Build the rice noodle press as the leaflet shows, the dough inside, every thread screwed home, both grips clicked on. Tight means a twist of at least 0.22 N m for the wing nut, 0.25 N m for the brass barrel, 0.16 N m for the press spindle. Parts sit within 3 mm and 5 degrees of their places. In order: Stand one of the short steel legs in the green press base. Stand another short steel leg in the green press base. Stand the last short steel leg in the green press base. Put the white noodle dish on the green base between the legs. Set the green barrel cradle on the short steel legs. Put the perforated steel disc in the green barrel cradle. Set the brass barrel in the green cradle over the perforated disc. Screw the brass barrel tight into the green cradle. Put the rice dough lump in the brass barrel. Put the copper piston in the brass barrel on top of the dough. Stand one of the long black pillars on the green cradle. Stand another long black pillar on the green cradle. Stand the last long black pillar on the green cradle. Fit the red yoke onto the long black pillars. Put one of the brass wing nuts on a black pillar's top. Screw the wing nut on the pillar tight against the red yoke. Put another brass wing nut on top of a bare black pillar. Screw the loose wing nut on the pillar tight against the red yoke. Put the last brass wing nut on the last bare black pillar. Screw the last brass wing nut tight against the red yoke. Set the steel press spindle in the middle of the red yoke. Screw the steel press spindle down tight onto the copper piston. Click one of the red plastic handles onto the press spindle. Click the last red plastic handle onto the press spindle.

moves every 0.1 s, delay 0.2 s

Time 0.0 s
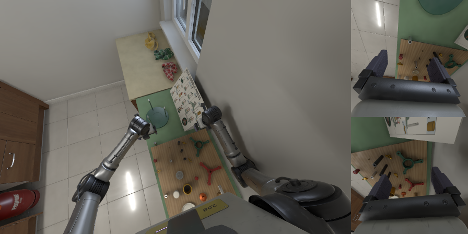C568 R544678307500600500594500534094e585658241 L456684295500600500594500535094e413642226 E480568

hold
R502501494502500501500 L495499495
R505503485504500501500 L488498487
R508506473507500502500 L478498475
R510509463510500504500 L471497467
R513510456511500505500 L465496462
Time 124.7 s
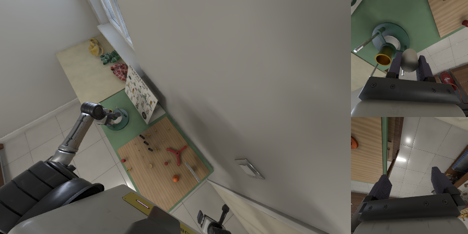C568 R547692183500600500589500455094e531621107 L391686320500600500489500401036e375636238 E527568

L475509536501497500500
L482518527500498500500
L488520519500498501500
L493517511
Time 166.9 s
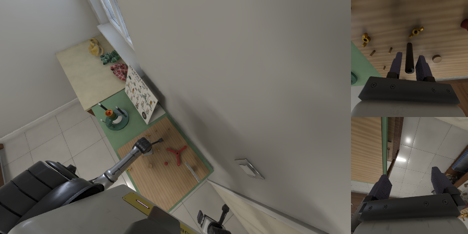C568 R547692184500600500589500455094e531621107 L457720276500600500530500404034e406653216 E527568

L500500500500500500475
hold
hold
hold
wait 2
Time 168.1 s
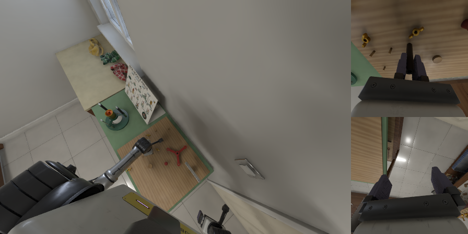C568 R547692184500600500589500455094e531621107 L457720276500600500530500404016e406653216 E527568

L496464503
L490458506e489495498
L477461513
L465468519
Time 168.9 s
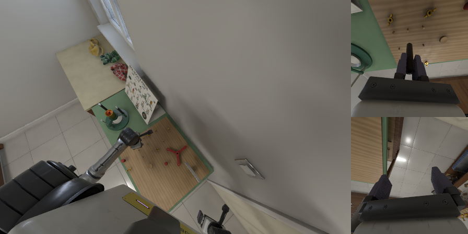C568 R547692184500600500589500455094e531621107 L441696285500600500529500404016e394648219 E527568

L456479525e475485512
L456479524e475484512
L456479524e477483512
L456479525e479483512
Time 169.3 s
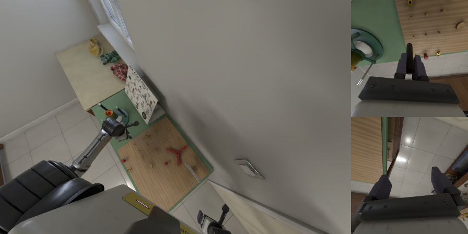C568 R547692184500600500589500455094e531621107 L422687295500600500529500404016e382641224 E527568

L456479525e480483512
L456480524e481484513
L456480524e483484513
L456479524e484484514
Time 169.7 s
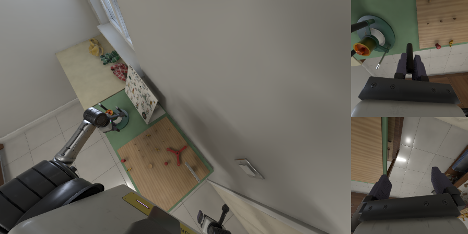C568 R547693184500600500589500455094e531621107 L403678306500600500529500404016e373634229 E527568

L458480524
L460483522
L467486519
L474489514
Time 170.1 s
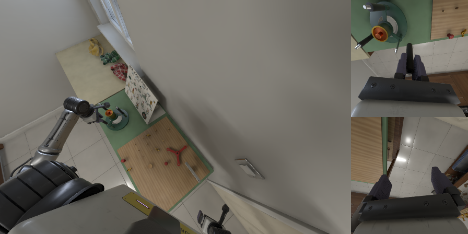C568 R547692184500600500589500455094e531621107 L384669316500600500529500404016e366627236 E527568

L482493510
L488496506
L495498503501500500500
L499499501
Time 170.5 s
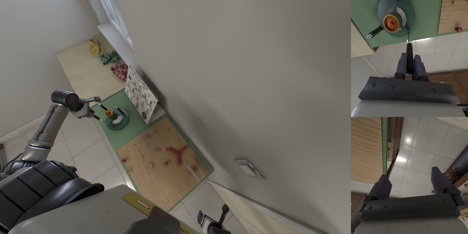C568 R547692184500600500589500455094e531621107 L374665321500600500529500404016e363623240 E527568

hold
L500500500
hold
hold
hold
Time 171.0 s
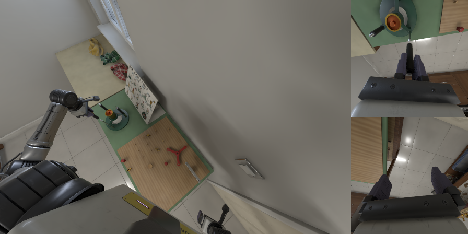C568 R547692184500600500589500455094e531621107 L373665322500600501529501404016e362622241 E527568

L500507500499500500500
L500514500
L500516500
L499514500
L500512500
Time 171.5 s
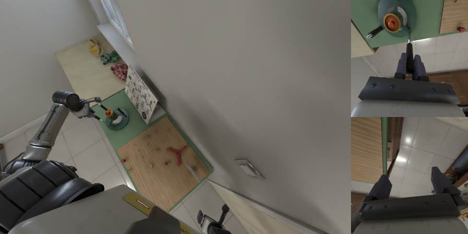C568 R547692184500600500589500455094e531621107 L373668322500600500529500404016e363623241 E527568

L500511500
L500518500
L500526500
L500534500
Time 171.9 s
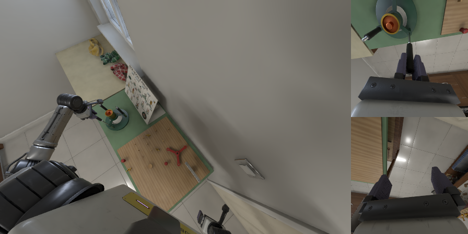C568 R547692184500600500589500455094e531621107 L373674322500600500529500404016e364624241 E527568

L500538500e512514502
L500538500e513515502
L500535500
L500528500
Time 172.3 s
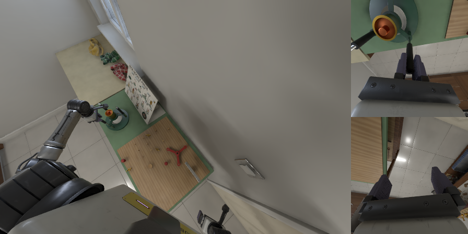C568 R547692184500600500589500455094e531621107 L373689322500600499529499404016e368629242 E527568

L500521500
L500514500
L500510500
hold
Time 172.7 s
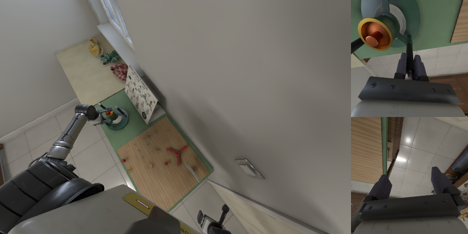C568 R547692184500600500589500455094e531621107 L373701322500600500529500404016e372633243 E527568

L500501500
hold
hold
L500500500500500500518
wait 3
